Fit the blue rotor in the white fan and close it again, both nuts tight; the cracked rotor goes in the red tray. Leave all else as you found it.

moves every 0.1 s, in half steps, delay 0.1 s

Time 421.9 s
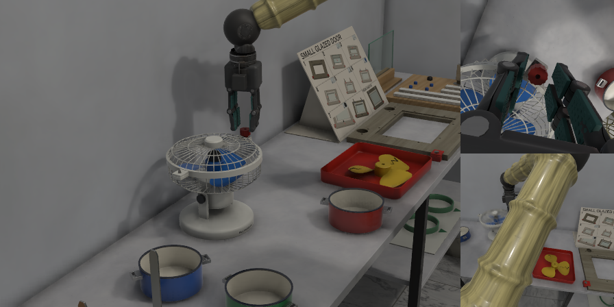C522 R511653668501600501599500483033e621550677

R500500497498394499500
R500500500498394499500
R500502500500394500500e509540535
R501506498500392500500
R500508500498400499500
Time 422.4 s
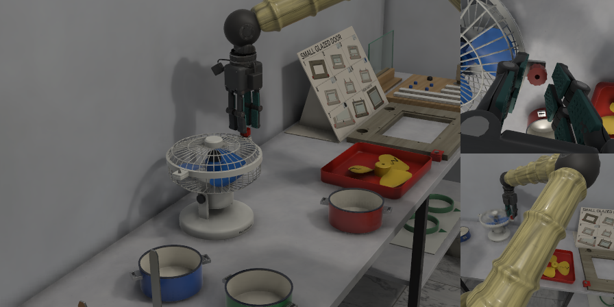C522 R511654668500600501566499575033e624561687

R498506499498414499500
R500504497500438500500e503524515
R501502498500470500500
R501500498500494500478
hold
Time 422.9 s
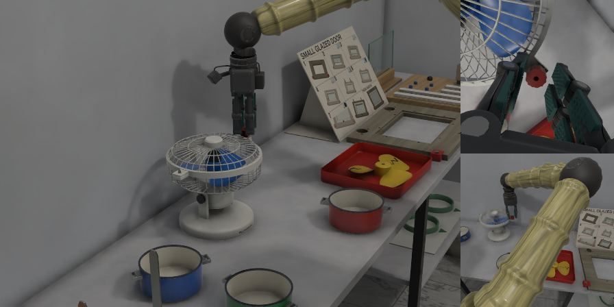C522 R511655668500600500514499599033e624568692

hold
hold
hold
hold
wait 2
R498498499500530500500
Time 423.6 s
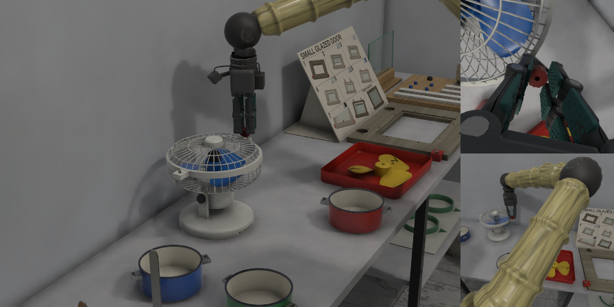C522 R511655668500600501515499599021e624568692

R498498499500562500500
R498498499499584502500
R498498499499598502500e496474482
R498498499502604501500
R498498499502604501500
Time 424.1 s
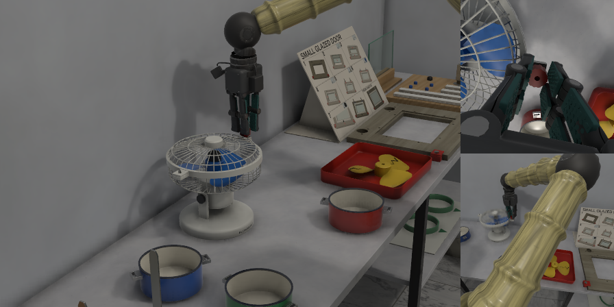C522 R511655668500600500575500566020e623562688

R498498499502604501500e492466471
R498498499502604501500
R498498499502602501500
R498498499503604500500
R498498499503606500500e487462457
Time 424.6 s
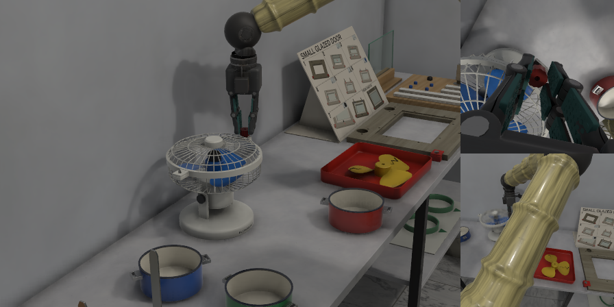C522 R511655668500600500596500474020e621553679

R498498499503604500500
R498498499502604501500
R498498499502604501500
R498498499503604500500e480464444
R498498499503606500500
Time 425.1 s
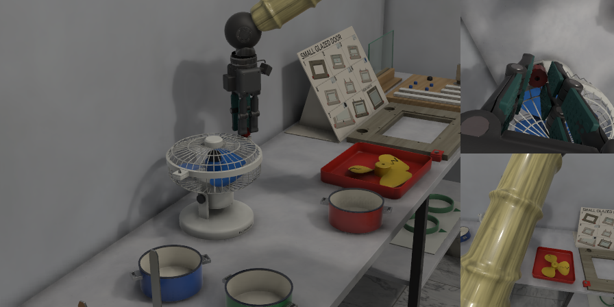C522 R511655668500600499531500405020e617542667

R500498500503604500500
R500498500503604500500
R500498500503604500500
R500498500503604500500
R502498501503604500500e471480427
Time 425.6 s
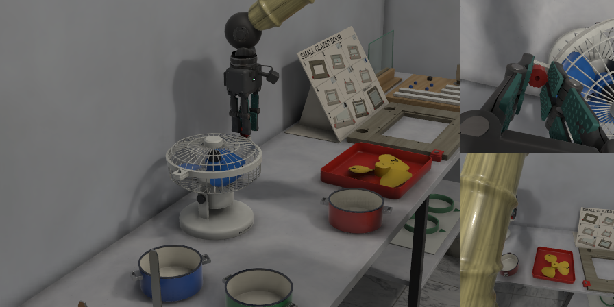C522 R511655668500600499437499423020e611534650

R502498501504604498500
R502498501502604497500
R502498501502604497500
R502498501504604498500e463496423
R502498501504604498500
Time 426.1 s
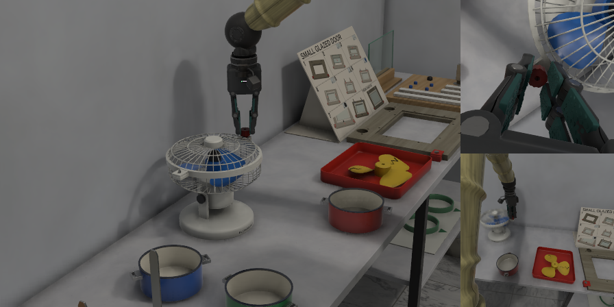C522 R511655668500600499401500511020e603530630

R502498501502604497500
R503498500502602497500
R503498500502592497500
R503498500502580497500
R501498498501568498500
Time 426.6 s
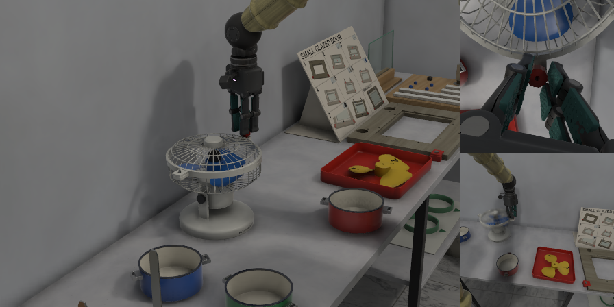C522 R510655668500600500455500589020e592532608

R501498498501560498500e479512461
R500498500503554500500
R500498500504546498500
R500498500503528500500
hold
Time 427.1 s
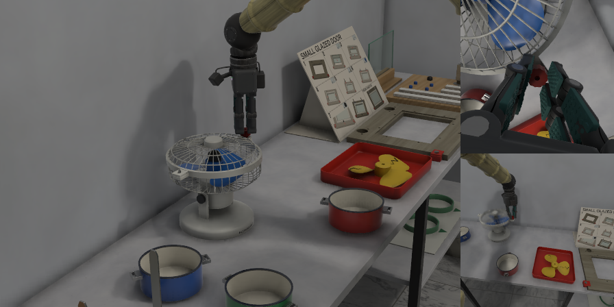C522 R510655668500600500496500600020e588535600

hold
R500498500500514500500
R500498500500526500500
R500498500500536500500
R500498500500542500500
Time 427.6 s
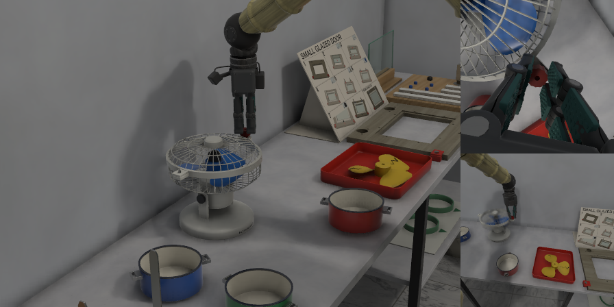C522 R510655668500600500510500599020e587536597

R500500500501538498500
R500500500503530500500
R500500500502518501500
hold
R500500500500504500500
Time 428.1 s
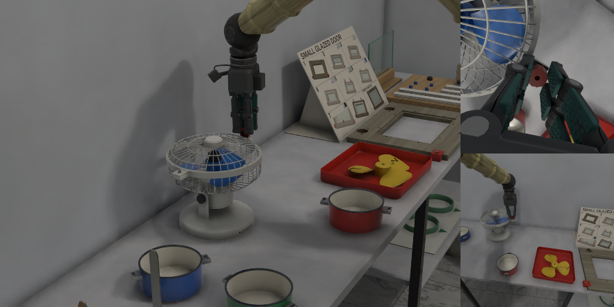C522 R510655668500600500534500594020e584538593

hold
R500500500500504500500
R500500500500514500500
R500500500500524500500
R500500500500528500500
R500500500500528500500
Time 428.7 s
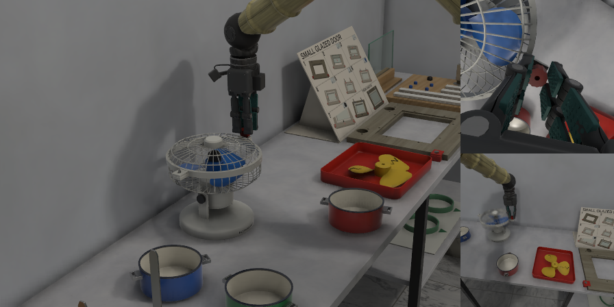C522 R510655668500600500542500591020e583539591

R500500500501520498500
hold
hold
R500500500502504501512
hold
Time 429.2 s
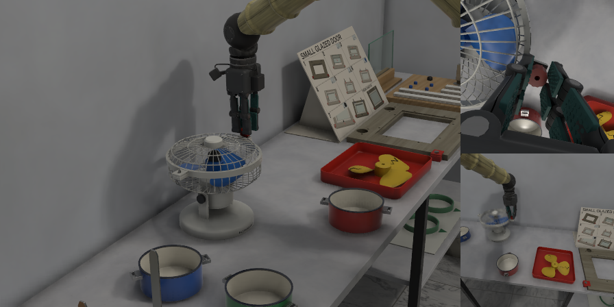C522 R510655668501600500553500585020e582540590

hold
hold
R500498500500498500500
R500492500500492500500
R501486498500482500500
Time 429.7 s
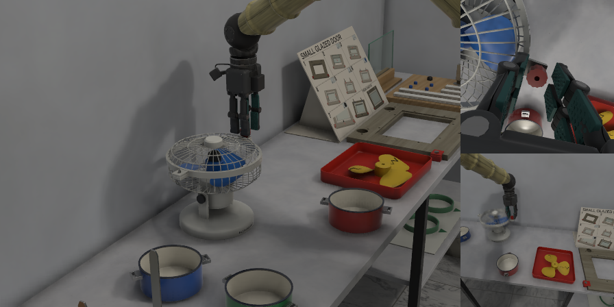C522 R510655668500600500553500585033e582540589

R501484498500454500500
R501484498498430499500
R502478501500436500500
R504470498502452504540
R516450489507442511540e566442516
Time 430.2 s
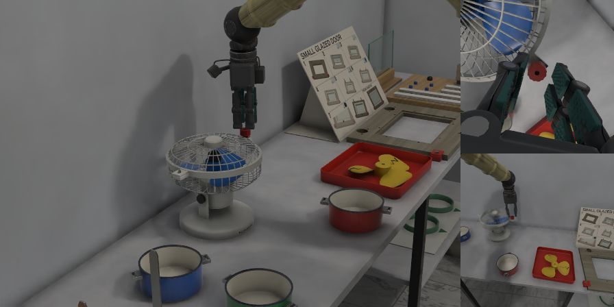C522 R511650668500600501513499599033e587535595

R533430483515422519540
R553422478523406523540
R562426472528400522539
R559432470534402519500
R555438472535412514500e644436530
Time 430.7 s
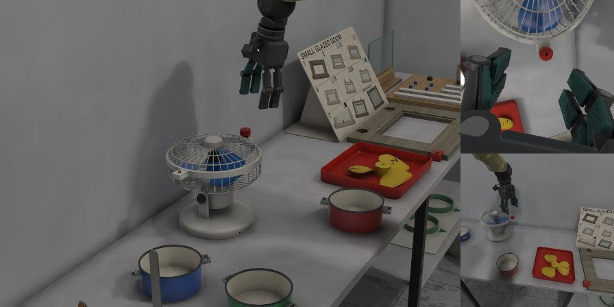C522 R521633663479597511443479579073e616513598

R540450481525440510500e604460522
R523468490512472504500e554482506
R506486495
R498496499
hold
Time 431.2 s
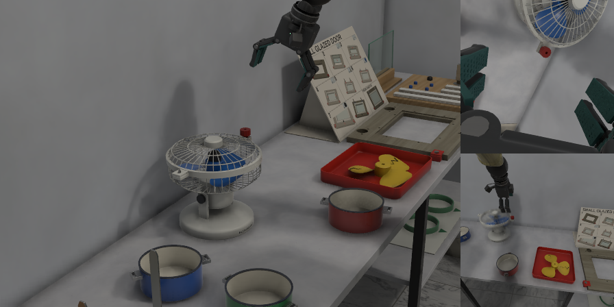C522 R530622658465592517417461539112e640503602

hold
hold
hold
hold
hold
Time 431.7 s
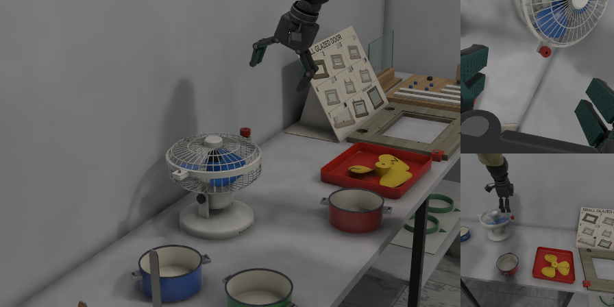C522 R530622658465592517417461539112e640503602

hold
hold
hold
hold
hold
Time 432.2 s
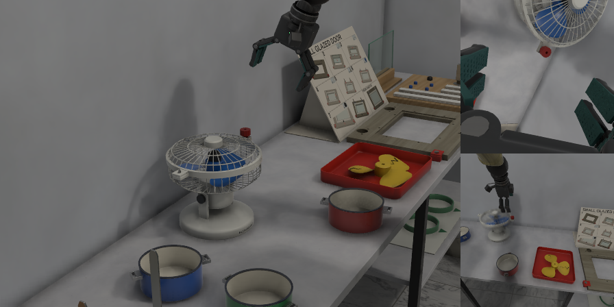C522 R530622659465592517417461539112e640503602

hold
hold
hold
hold
hold
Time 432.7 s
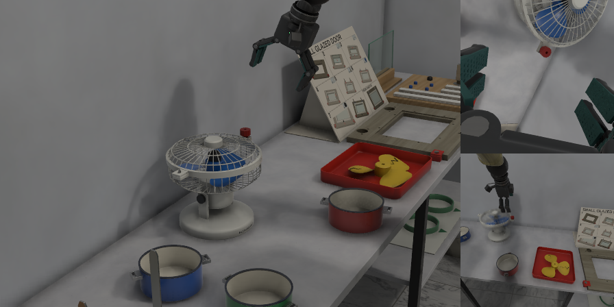C522 R530622659465592517417461539112e640503602

done
